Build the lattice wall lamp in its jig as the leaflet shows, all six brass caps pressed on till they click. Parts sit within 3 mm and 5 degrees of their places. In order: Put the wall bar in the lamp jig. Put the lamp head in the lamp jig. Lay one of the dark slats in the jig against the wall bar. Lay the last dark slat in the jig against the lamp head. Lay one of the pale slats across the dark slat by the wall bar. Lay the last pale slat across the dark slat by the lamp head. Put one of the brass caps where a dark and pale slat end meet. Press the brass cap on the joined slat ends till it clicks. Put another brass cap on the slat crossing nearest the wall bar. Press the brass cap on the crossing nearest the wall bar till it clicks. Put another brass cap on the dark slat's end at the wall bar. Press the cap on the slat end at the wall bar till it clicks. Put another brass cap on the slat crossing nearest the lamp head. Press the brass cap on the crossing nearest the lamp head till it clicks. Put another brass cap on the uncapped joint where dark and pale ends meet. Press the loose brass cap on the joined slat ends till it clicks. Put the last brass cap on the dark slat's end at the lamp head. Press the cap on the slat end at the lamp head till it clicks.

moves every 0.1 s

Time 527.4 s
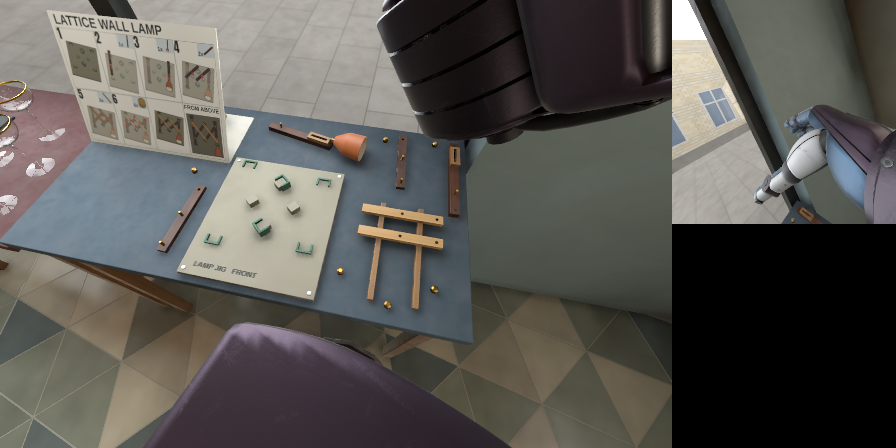C559 R532522325497531595595472512081t513490603i518589604m503590605r489590602l476588586e546480240 E529560

R499500500
hold
R499503501499500502500
R498508501496500504500
R497514501493499506500
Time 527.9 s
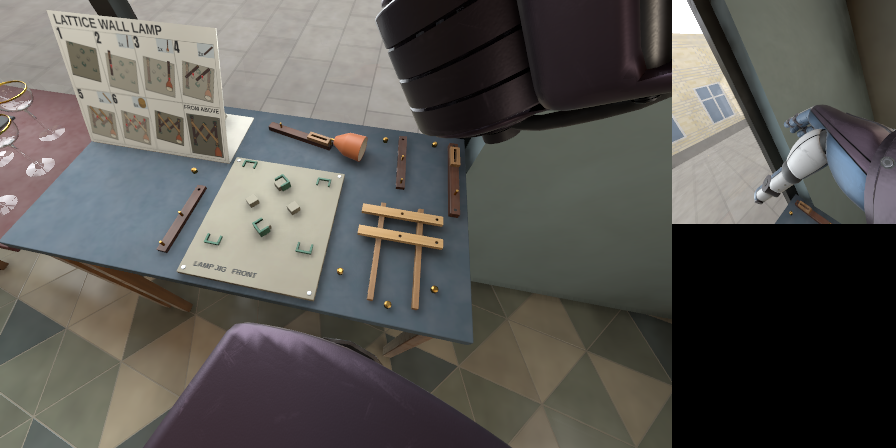C559 R532525325496535594596476513081t513490603i518589604m503590605r489590602l476588586e547480241 E529560

R496519500491499509500e514505508
R495524499489499512500e519508511
R493528498486498515500e521510513
R489532496483498518500e524512514
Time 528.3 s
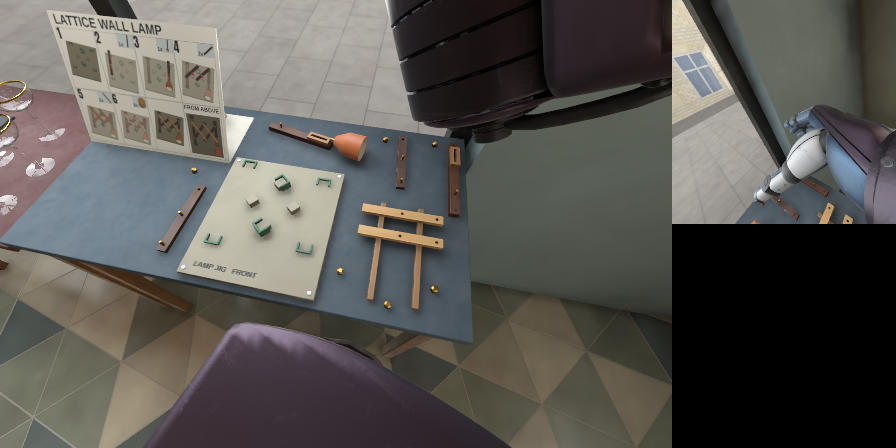C560 R529536324486549586598497518081t513490603i518589604m503590605r489590602l476588586e554483245 E529560

R485535493481497521500e527515516
R482535490480496524500e530518516
R478533487478495527500e532522516
R473530483477494529500e534526516
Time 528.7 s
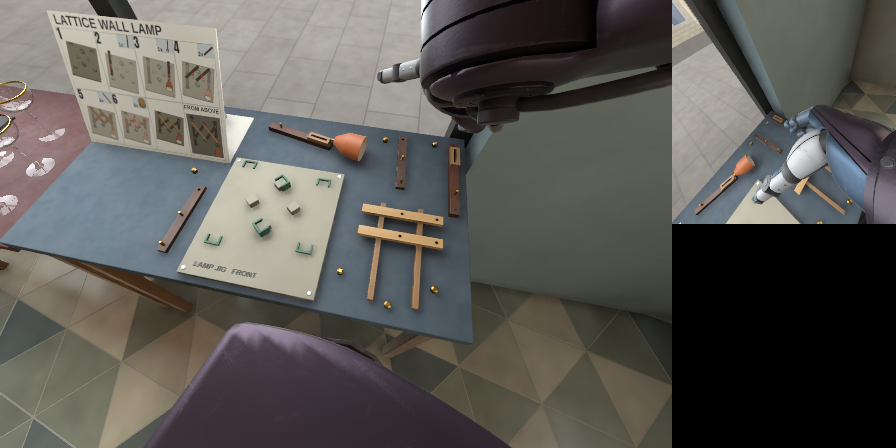C560 R520551319461563568591537518081t513490603i518589604m503590605r489590602l476588586e565490251 E529560

R469525479476493532500e536531516
R467516476475493535500e538536515
R467506474475493539500e539541512
R468494474476493542500e539546509
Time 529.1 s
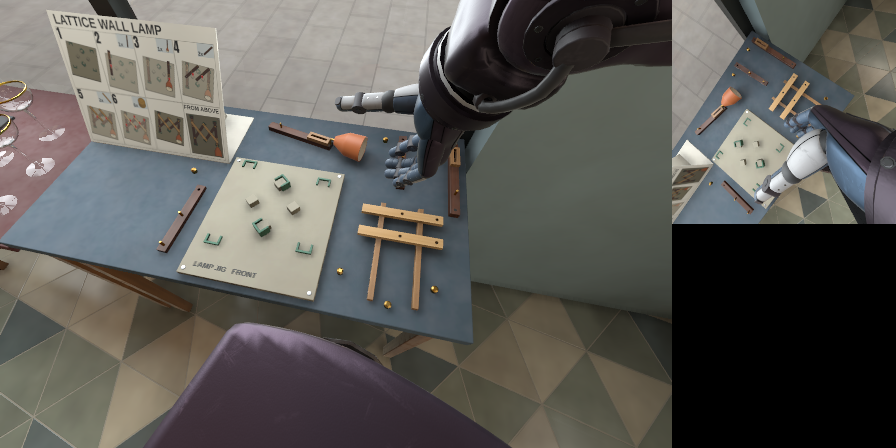C560 R506556308425551541558582503081t513490603i518589604m503590605r490590602l476588586e580504258 E529560

R472483474477493544500
R477472476478494546500
R483463478478495548500
R491456481479496548500
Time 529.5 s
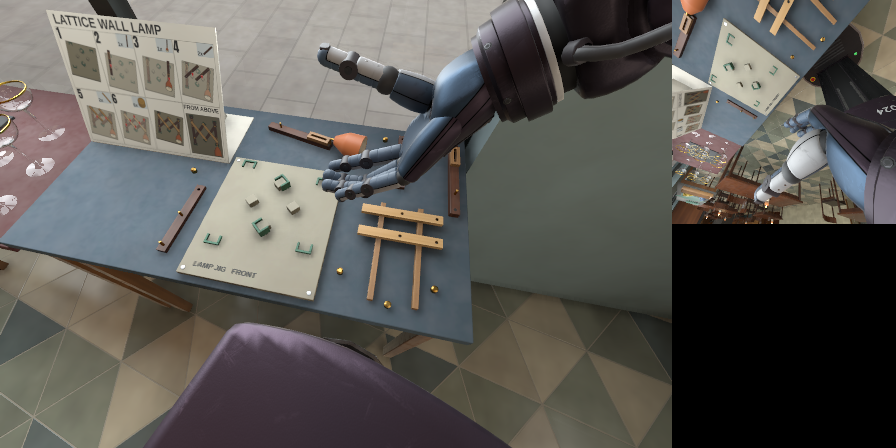C560 R497541297403503526496597475081t513490603i518589604m503590605r490590602l476588586e594526259 E529560

R502452486480497548500
R516450493480500548500e519560491
R531451500480503548500e517560484
R545456507480506547500e513558479
